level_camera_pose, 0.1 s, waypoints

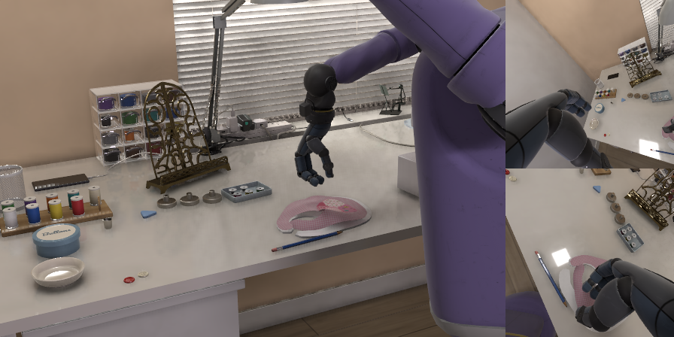R 132 477 1366, 39 81 -43, -59 58 56, 23, tips 17 21 106, 26 59 107, 7 59 107. L 57 50 1206, 0 100 0, 93 0 -36, 83, tips 17 11 104, 26 -92 107, 7 -92 107. Camera 601, -1 32 95, 100 4 0
R533619591539581457441558556023t500500500i500500500m500500500 L514513552500600500593500464083t500500500i500500500m500500500

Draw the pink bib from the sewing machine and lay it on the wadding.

R531622592531581449455559567024 L514513551500600500593500464083
